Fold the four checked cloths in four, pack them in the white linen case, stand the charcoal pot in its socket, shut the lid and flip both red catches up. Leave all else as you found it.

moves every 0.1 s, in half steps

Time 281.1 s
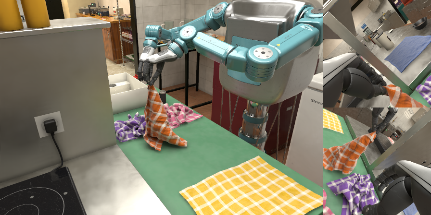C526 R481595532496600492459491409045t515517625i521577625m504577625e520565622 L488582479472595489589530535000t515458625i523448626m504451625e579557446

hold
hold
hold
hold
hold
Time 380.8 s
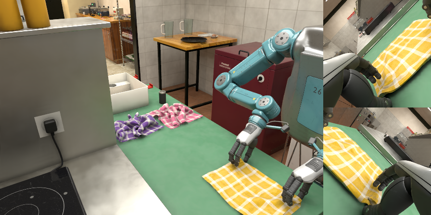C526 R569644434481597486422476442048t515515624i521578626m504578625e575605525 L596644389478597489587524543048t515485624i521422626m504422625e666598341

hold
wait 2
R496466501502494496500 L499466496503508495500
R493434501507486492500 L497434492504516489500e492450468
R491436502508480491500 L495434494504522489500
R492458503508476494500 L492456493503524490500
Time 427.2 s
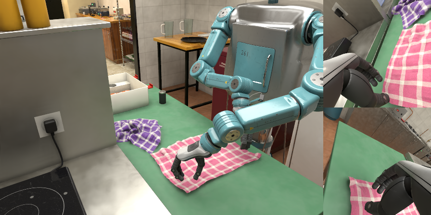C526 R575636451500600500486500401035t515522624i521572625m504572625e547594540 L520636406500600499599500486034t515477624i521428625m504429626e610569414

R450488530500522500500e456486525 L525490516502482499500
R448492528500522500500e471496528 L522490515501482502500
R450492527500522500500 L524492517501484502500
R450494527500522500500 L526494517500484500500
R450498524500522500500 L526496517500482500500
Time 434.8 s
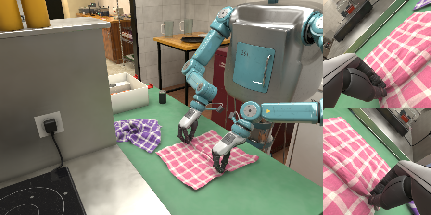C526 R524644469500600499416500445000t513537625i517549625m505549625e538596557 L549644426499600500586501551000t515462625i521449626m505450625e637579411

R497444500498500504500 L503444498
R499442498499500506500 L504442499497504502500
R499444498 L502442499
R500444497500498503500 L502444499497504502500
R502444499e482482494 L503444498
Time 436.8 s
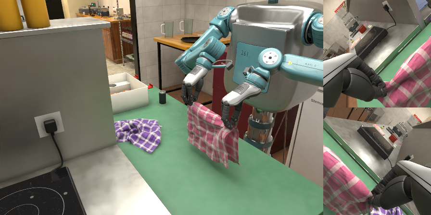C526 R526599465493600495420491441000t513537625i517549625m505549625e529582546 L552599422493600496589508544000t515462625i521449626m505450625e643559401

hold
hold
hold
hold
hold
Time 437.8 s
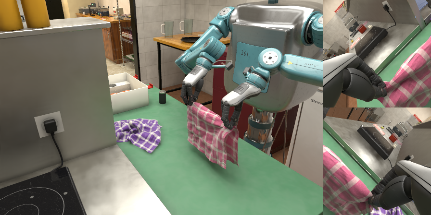C526 R526599465493600495420491441000t513537625i517549625m505549625e529582546 L552599422493600496589508544000t515462625i521449626m505450625e643559401

hold
hold
hold
hold
hold
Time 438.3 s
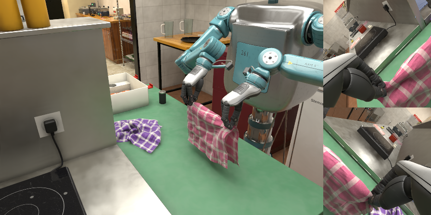C526 R526599465493600495420491441000t513537625i517549625m505549625e529582546 L552599422493600496589508544000t515462625i521449626m505450625e643559401

hold
hold
hold
hold
R533498520502500496500e495498504 L533500520502500496500
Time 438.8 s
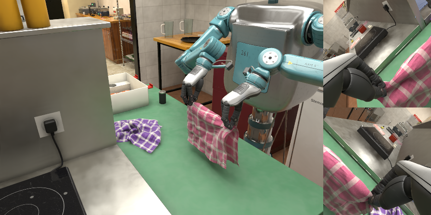C526 R527599465493600496419492441000t513537625i517549625m505549625e529582546 L553599423493600496589508544000t515462625i521449626m505450625e643559401

R567498539504500492500e487488506 L567500539504500492500
R576500545505500491500e481478505 L576498545505500491500
R565500540508500491500e482474499 L565500538506500488500
R550502532510500490500e486476496 L552502530506500488500
R541502526509500488500e489482493 L543502525506500488500
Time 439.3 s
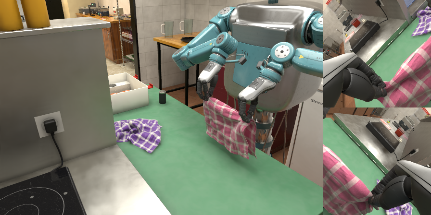C526 R544599476501600501419502441000t513538625i517549625m505549625e526578547 L570599433502600501589498545000t515462625i521449626m505450625e651556401

R533500520507500489500e495488494 L533500520506502488500
R525500516507500489500e499494493 L524500514507502489500
R516502508507500489500e501496494 L516502508505500491500
R508504504507500489500e498494497 L507504502504500489500
R495510497505500493500e491486502 L495510497504500492500
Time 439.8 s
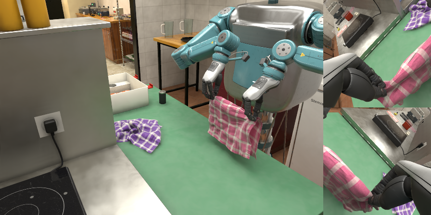C526 R549600478510599507420512441000t513538625i517549625m505549625e525576545 L575600436511599505589488544000t515462625i521449626m505450625e651556400

R483520491e483480508 L483520491
R473530485502498499500e477472513 L475532484
R467536480e476466511 L467536480
R463534479e479468509 L464534477
R463530479e488482507 L463530479
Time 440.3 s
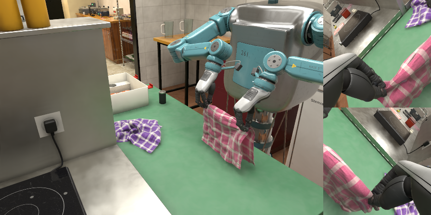C526 R542608474511599508420514441000t513538625i517549625m505549625e520569547 L567608431512599506589486544000t515462625i521449626m505450625e647559401

R463528479 L464528477
R463528479 L465528479
R464530480 L465528479
R467530480 L467530480500500500500
R467532480 L467530480
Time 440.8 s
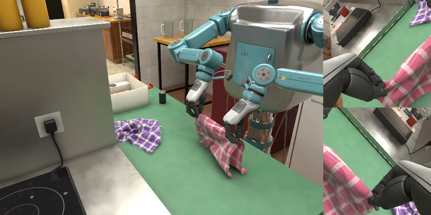C526 R532615468511599508420514441000t513538625i517549625m505549625e520569548 L558615426513599506589486544000t515462625i521449626m505450625e642563403

R467532480500500500500 L468532479
R468532479 L470532481500500500500
R470534481 L470534481
R468534482500500500500 L470534481e475508507
R468534482 L470534481500500500500
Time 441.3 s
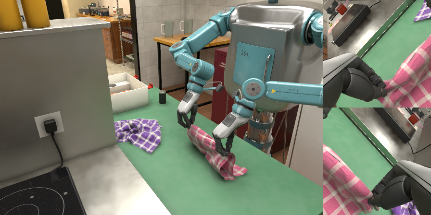C526 R524624463512599509420515441000t513538625i517549625m505549625e522571546 L550624420513599507589485544000t515462625i521449626m505450625e636567405

R470534481500500497500 L470532481
R470534481 L470534481
R468532482 L468532482500500500500
R470532481 L468532482
R470534481 L468532482500500497500
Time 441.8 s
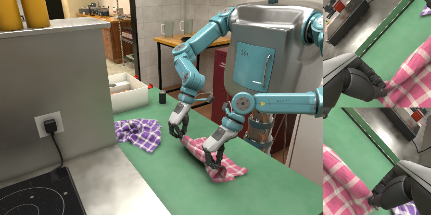C526 R516633458513599509421516441000t513538625i517549625m505549625e525573542 L541633416514599507589484544000t515462625i521449626m505450625e628570407

R470534481500500500500 L470534481
R468534482 L470534481
R470532481500500500500 L470534481
R470532481 L470532481
R471532482500500500500 L472530484500500500500
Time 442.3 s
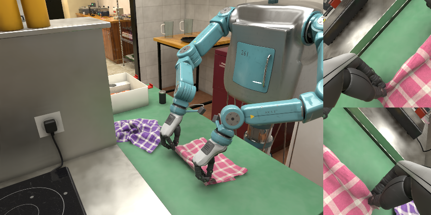C526 R508642453514599510421517441000t513538625i517549625m505549625e531573535 L533642410515599507588483544000t515462625i521449626m505450625e620574412

R481520489 L481520489
R493506498500500500500
hold
hold
hold
hold
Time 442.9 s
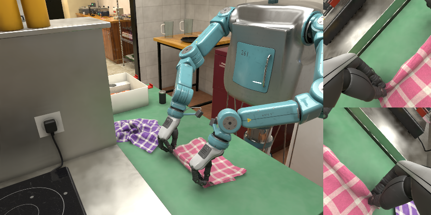C526 R506644452514599510421517441000t513538625i517549625m505549625e533573532 L532644410515599507588483543000t515462625i521449626m505450625e617575414

hold
R498500501
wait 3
R500478500498500504500e481490512 L500476500498500504500
R500454500495500509500e469486525 L502452499496500508500
R501442502493502511500e468484528 L502442499494500512500
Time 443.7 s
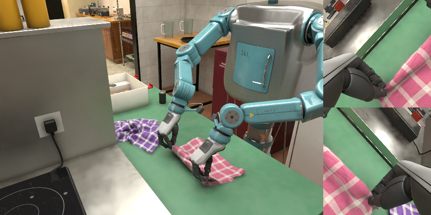C526 R506638452509599507420512441000t513538625i517549625m505549625e530572534 L532637409511599505589488544000t515462625i521449626m505450625e619573412

R501442502492502509500 L502444499494500512500
R499444498492500509500 L500444497496500511500
R499444498493500511500 L500444497496500511500e518478484
R498444497493500511500 L498444497494500512500e516478485
R496444495491500512500 L496444495493500513500
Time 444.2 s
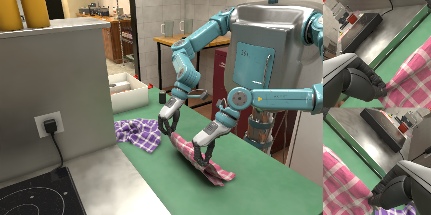C526 R505623451500600500419500441000t513537625i517549625m505549625e524568539 L531622409500600500590500544000t515462625i521449626m505450625e625568407

R493446495491500512500 L495446494493500513500
R491446495491500512500 L492446493493500513500
R489446493491500512500 L491446492493500513500
R488446491491500515500 L488446491494500515500
R488446491491500515500e488476504 L487446490494500515500
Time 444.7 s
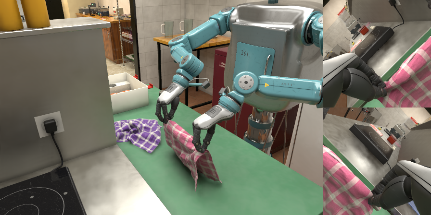C526 R502608449488599492420485442000t513537625i517549625m505549625e521563541 L528608406487599494589515544000t515462625i521449626m505450625e628565405

R485448491488500514500 L487448490492500516500
R484450490488500514500 L484450487492500516500
R484454490491500515500 L483454488492500516500
R488470491495500509500 L488470491495500509500
hold
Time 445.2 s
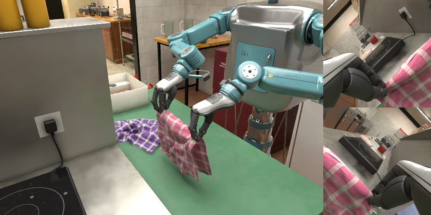C526 R499597447478596484422473443000t513537625i517549625m505549625e519559542 L524597404476596488586527543000t515462625i521449626m505450625e629563404

hold
hold
hold
hold
hold
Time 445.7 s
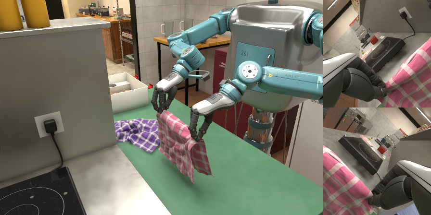C526 R499597446478596484422473443000t513537625i517549625m505549625e519559542 L524597404476596488586527543000t515462625i521449626m505450625e629563404

hold
hold
hold
hold
hold
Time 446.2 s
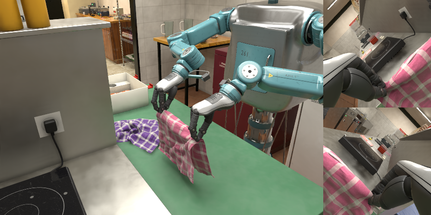C526 R499597447478596484422473443000t513537625i517549625m505549625e519559542 L524597404476596488586527543000t515462625i521449626m505450625e629563404

hold
hold
hold
hold
hold
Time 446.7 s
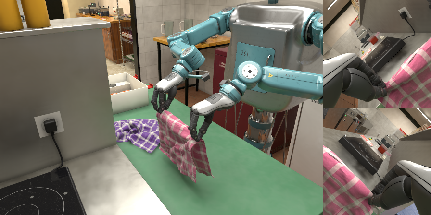C526 R499597447478596484422473443000t513537625i517549625m505549625e519559542 L524597404476596488586527543000t515462625i521449626m505450625e629563404

hold
hold
hold
hold
hold
hold
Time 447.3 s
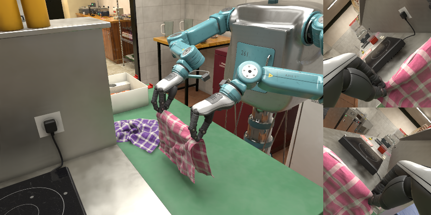C526 R499597447478596484422473443000t513537625i517549625m505549625e519559542 L524597404476596488586527543000t515462625i521449626m505450625e629563404

hold
hold
R508518507498500501500 L509518505500500503500
R516534510495500504500 L517536509498500507500e523512500
R521538514495498504500 L524540514
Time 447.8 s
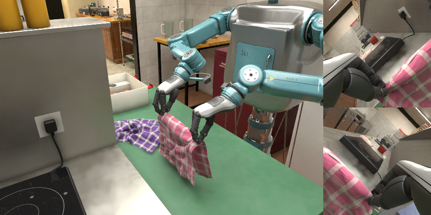C526 R500601448477596483423471444000t513537625i517549625m505549625e519562543 L526601405474596487586529543000t515462625i521449626m505450625e631565404

R525530516 L525532516498502504500
R530526519498500501500 L530526519
R535520521e500512513 L536518520
R539516523e497508512 L540514522
R540514525 L540516525
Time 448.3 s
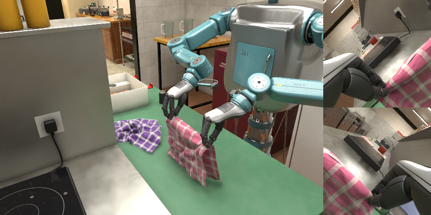C526 R508607453475595481423469444000t513537625i517549625m505549625e519566547 L534607410472595487585531542000t515462625i521449626m505450625e639567404

R540516525 L539518523
R537518524 L537518521
R535522521502500499500 L536522520
R533524520 L535524521
R532526518502500499500 L532528518500500497500
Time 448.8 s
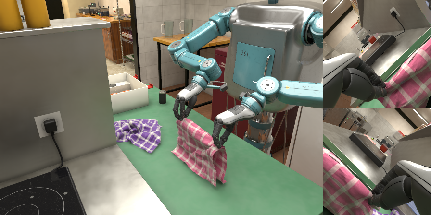C526 R518612459476595481423469444000t513537625i517549625m505549625e520571550 L544612416472595487585531542000t515462625i521449626m505450625e647569405

R530530519502500499500 L532530518
R530532519502500499500e507514505 L530530519502500499500
R530532519502500499500 L529532518503498498500
R530532519502500499500 L529534518
R529532518502500499500 L529534518500500497500
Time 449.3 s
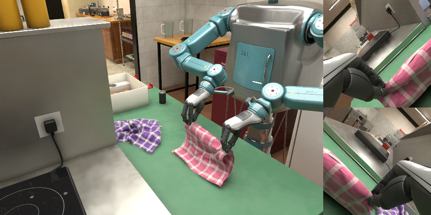C526 R526620464477596483423471444000t513537625i517549625m505549625e522576551 L552621421474596488586529543000t515462625i521449626m505450625e652571406

R529534518503500498500 L531532516
R531532516 L531532516500502497500
R531532516502498499500 L529532518
R529530518 L529532518e515500503
R528532519500498497500 L529532518502502499500e515500503
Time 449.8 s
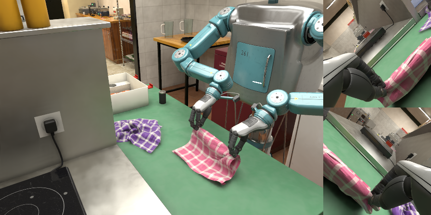C526 R534629468478596484423473443000t513537625i517549625m505549625e526582553 L560629426475596488587527542000t515462625i521449626m505450625e657573408

R529532518 L529532518
R529534518502498499500e509516505 L529532518500502497500
R529532518502498499500e509514505 L529532518500502497500
R529532518502498499500e511516507 L529534518
R529532518502498499500e513518507 L528534516502502499500
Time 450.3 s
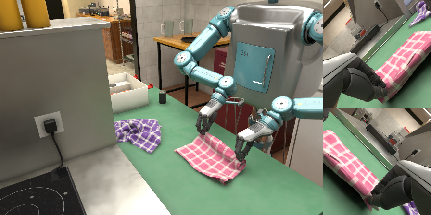C526 R542638473480597484423474441000t513537625i517549625m505549625e528586555 L568638430477597489588526541000t515462625i521449626m505450625e661575410

R529534518e513518507 L528534516
R525532516500498497500 L527532515500502497500
R516520510 L517520509
hold
R500502500
